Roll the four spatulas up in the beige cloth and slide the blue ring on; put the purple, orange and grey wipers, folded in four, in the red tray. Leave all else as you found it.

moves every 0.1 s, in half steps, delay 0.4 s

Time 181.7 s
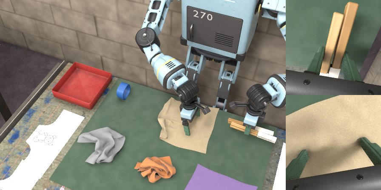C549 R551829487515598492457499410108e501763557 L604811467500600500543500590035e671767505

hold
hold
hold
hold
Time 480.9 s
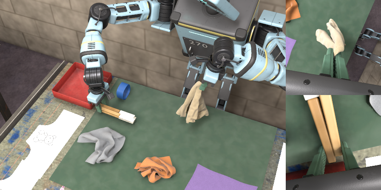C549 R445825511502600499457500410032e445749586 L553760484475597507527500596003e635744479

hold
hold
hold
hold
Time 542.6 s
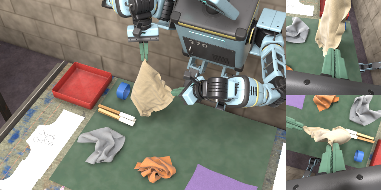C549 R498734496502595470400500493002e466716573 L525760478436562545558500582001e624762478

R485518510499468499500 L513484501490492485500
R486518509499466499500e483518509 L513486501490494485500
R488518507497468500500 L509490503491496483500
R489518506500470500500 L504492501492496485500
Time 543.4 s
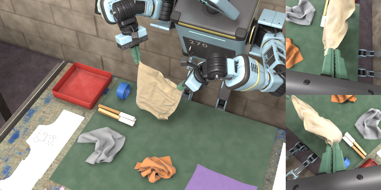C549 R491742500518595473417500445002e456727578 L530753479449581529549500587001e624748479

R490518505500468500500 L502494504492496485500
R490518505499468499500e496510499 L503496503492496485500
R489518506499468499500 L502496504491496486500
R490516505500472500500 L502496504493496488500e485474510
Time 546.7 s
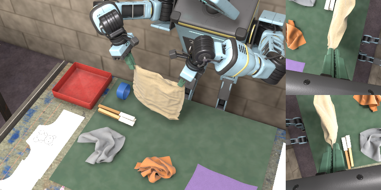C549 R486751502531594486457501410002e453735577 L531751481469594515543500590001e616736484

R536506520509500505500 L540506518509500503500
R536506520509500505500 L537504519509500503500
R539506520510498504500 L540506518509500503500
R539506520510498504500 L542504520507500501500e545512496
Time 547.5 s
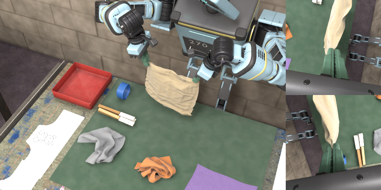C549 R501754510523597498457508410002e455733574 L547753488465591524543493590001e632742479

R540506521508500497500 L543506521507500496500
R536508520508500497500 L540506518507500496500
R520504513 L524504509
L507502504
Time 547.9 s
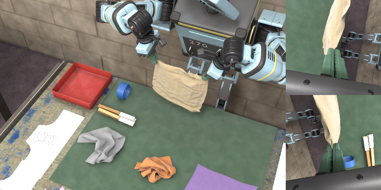C549 R508755514524597503457513411002e456732573 L555755492467590529543488589001e641745479

L499500501501500499500
hold
hold
hold
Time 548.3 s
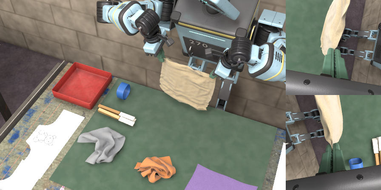C549 R516756519525596507457518411002e457732572 L563756496469589532543483589001e647746479

R497500503 L504500498
R494500503 L506500497
R496500502 L504500498
hold
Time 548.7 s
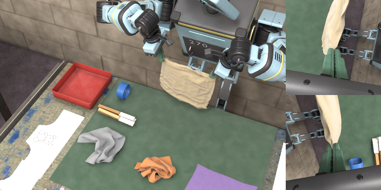C549 R516756519526596507457518411002e457732572 L563756496469589533543483589001e647746479

hold
hold
hold
hold
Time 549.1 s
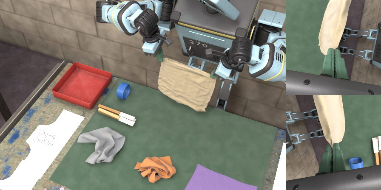C549 R515756519526596507457518411002e457732572 L564756495469589532543483589001e648747479

hold
hold
hold
hold
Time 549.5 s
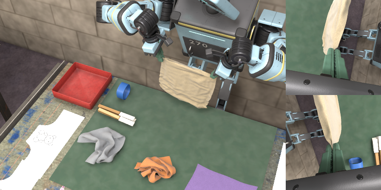C549 R515756519526596507457518411002e457732572 L564756495469589532543483589001e648747479

hold
hold
hold
hold
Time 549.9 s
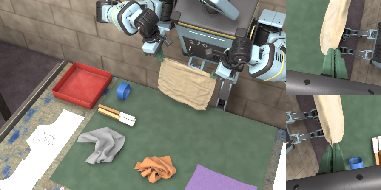C549 R515756519526596507457518411002e457732572 L564756495469589532543483589001e648747479

hold
hold
hold
hold
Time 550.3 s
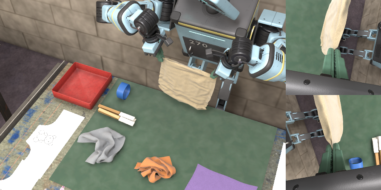C549 R515756519526596507457518411002e457732572 L564756495469589532543483589001e648747479

hold
hold
hold
hold
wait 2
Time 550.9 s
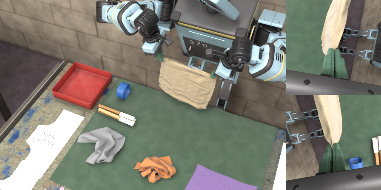C549 R515756519526596507457518411002e457732572 L564756495469589532543483589001e648747479

hold
hold
R501500501 L501500501
R512502508503500497500 L512500508504500498500
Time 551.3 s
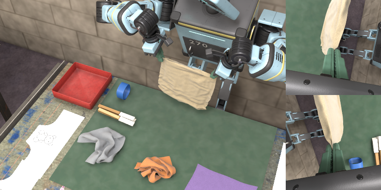C549 R515756519526596507457518411002e457732572 L564756495469589532543483589001e648747479

R522506515505500494500 L520500516508500497500
R527508517507500493500 L523500519508500497500
R529506519508500494500 L523500519508500497500
R529504519508500494500 L525500520510500495500
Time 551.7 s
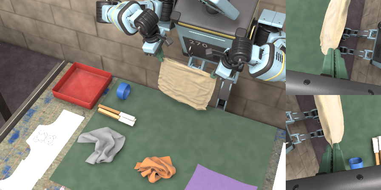C549 R515756519526596507457518411002e457732572 L564756496469589533543482589001e648747479

R527506517507500493500 L525498520510500495500
R527506517507500493500e501500499 L523498519507500496500
R526508519508500494500 L523500519507500496500
R519510518507500496500 L518506516507500496500
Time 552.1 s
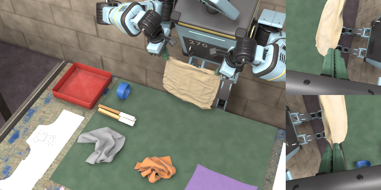C549 R521758523530595512458525413002e457734571 L570756500471588538542475587001e651748480

R510512512507500496500 L510510515507500496500e510502501
R505512513507500496500 L506512514507500498500e509502503
R506514514506500497500 L506510514507500498500
R506514514504500498500 L506510514506500497500
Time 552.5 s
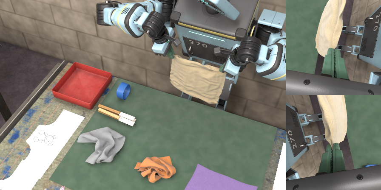C549 R527760527534592517459531414002e457734571 L575756504474586543541469586001e655749480

R506512511506500497500 L506512511506500497500
R502518504 L502518504
R497524494504500498500 L497524494504500498500
R495526490 L494526489
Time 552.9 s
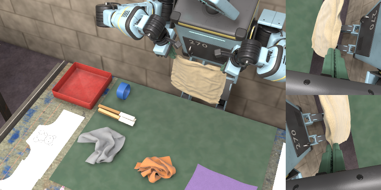C549 R529762530537591521460536416002e456736571 L576758507476585547541465584001e657750481

R495526490503500500500 L494526489501500499500
R496524493503500500500 L495526490501500499500
R495524490501500499500 L494526489503500500500
R492528482e499508499 L491528480
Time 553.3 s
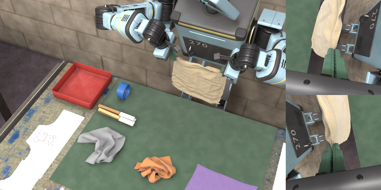C549 R529767531538589524460539417002e455739570 L576763507477583550540461583001e658753481

R488530475e501512493 L489530473
R486528471499500501500e503512491 L486530471497500500500
R486530471 L485532469
R486530471 L486534471
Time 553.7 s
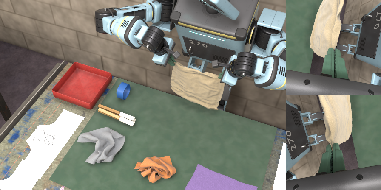C549 R528773528539589525461541417002e455743569 L575769505477583552540460582001e657756480

R486526471497500500500 L486530471499500501500
R486530474 L485532469
R486530474499500501500 L485530469497500500500e489506498
R486528471499500501500 L485532469497500500500e489504498
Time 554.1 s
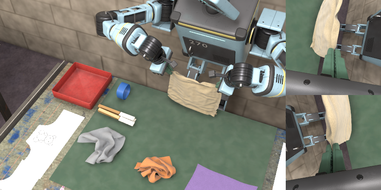C549 R525779522538589525461540417002e455745568 L572776498478583551540460583001e655760480

R486528471 L486530471
R486530471496500502500 L486532471499500501500
R486532471 L486534471496500502500
R488532472496502502500 L486534471496500502500
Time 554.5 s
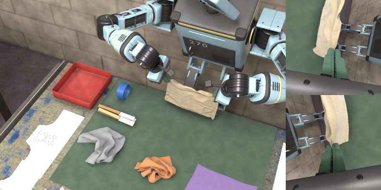C549 R522786516538589524460539417002e456749565 L568783491477584550540462583001e653762479

R485532472496502502500 L485534469496500502500
R485532472496500502500 L483532471496498502500
R486532471496500502500e509506487 L485534472496498502500
R486532471497500503500 L486534471496500502500
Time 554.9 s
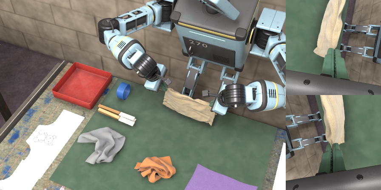C549 R519792509537590522460537416002e458752563 L565790485477584548541464584001e650765478

R486530471497500503500 L488534469496500502500
R486532471496500502500 L485534469497500503500
R486532471496500502500 L483534471497500503500
R485532472496500502500 L485534469496500502500
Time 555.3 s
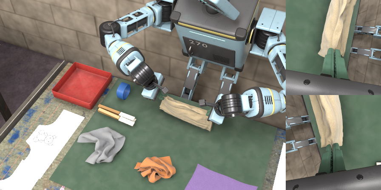C549 R515800503536591519459534415002e459755561 L562798478475586546541466585001e647768478

R486532474496500502500 L486532471496500502500
R488530472496500502500 L486532471496500502500e486504500
R488528472 L488530472496500502500
R486528474497500503500 L488528472496500502500
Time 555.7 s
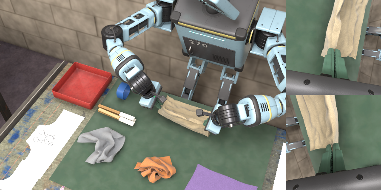C549 R512807496535592517459531414002e461758558 L559805471474586544542469585001e643771478

R486528474496500502500 L486530474
R486528474496502502500 L485528472496500502500
R486528474496502502500 L485528472
R488526472 L488530472496498502500
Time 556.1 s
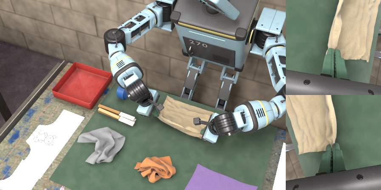C549 R509813490534593515459529414002e464762555 L556812465473587541542472586001e639773478

R488526475497500503500e518504484 L489530473496498502500
R491522480 L489522479
R492514485497500500500 L492516485499500501500
R495512487497500500500 L494512489
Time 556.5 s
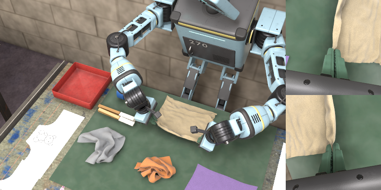C549 R506819484533594512458526413002e467765553 L552818459473588540542474587001e634775478

R495512487 L494512489497500500500
R494514489499500501500 L495512487
R494512489 L495512487499500501500
L496508493499500501500
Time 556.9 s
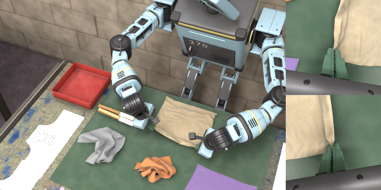C549 R504824480532594511458524413002e470766550 L551823454471588538542476587001e630777478

R499502499
hold
hold
R500500500499500501514 L500500500500500500515
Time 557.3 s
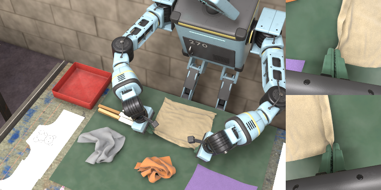C549 R503826477531594510458523412002e472768548 L549826452471588537543477588001e627778479

R500500500497500500512 L500500500499500501512
R500500500497500500500
R500500497 L500500497496500502500
R495500490493500504500 L497500489492500503500
R488502483488500507500 L494502480489500506500
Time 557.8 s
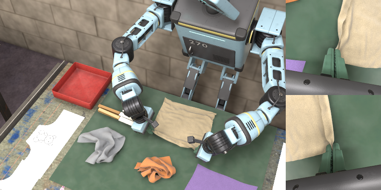C549 R503826478531595510458523412009e472768548 L549826452471588537543477588006e627778479

R485504481486500506500 L491502478488500507500
R484504479486500506500 L491502478486500506500
R484502479486500506500 L489502476486500506500
R485500478489500506500 L491502475489500506500e497492500
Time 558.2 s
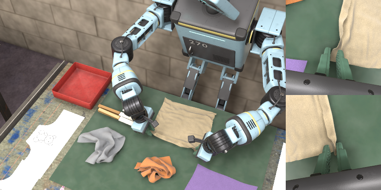C549 R503826477529595506458519412014e472768549 L549826451469589533543481588013e628778479

R485500475490500505500 L491502478490500505500
R486500476490500505500 L491498478490500505500
R490486485 L495486485
R494468495 L498468493
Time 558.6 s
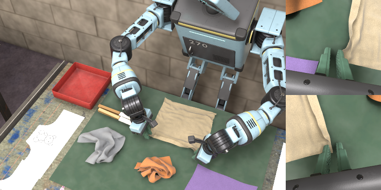C549 R499827472525597496457508410014e470768550 L547826445465590524544493590013e628778479

R497462500 L501462496
R494462503500500500507e494474503 L504464498499500499504
R478462518502500504500 L520458508497500494500
R459462535503500506508 L536450520497500492503
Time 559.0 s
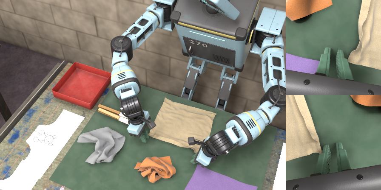C549 R496826467522597490457501410014e471767549 L545825441462591519544499590013e627776479

R453464544503500506500 L542446525495500490500
R452464545504500507507 L542446525494500489503e544466497
R451464544504500507500 L543446524495500490500e542464499
R452466543504500507507 L542446523497500489503
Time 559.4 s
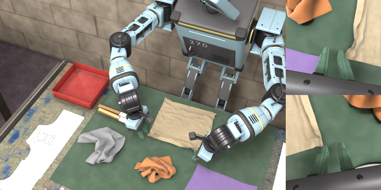C549 R494817469520597491457500410021e469761551 L547816441464591518544500590017e629772478

R452466543503500508500 L542448523497500489500
R451464544503500508508e473470538 L543446524495500490503
R452464543504500507500 L543448524497502489500
R455466540504500507500 L539450523497502489500
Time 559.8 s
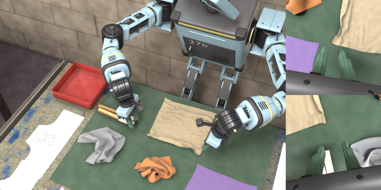C549 R483809479515599493457500410036e461757559 L557804447470595514543501590023e639765477

R472482524 L523470513
R490492507 L507490504500500497500
R500500500
hold
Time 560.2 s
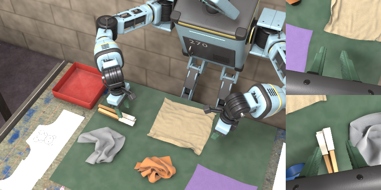C549 R473802487510599495456500410051e454751567 L565794451477597510543500590029e646759478

R499504501501500501503 L500500500
R488522513503500503500
R475540526503500506506
R469548534502500507500
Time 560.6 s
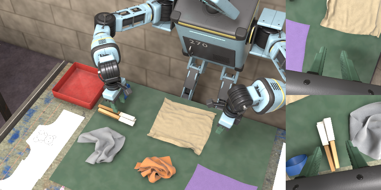C549 R469799492508600497456500410051e453750570 L569789454482598509544500590029e648757478

R470548535502500507505
R471550534504500507500
R473546529503500506500
R484528518e492502514
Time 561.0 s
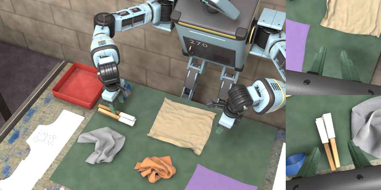C549 R466803495505600498456501410058e451752572 L569789454482598510544500590029e648757478

R493508507501500501500e499496501
hold
hold
R493516504500500500496
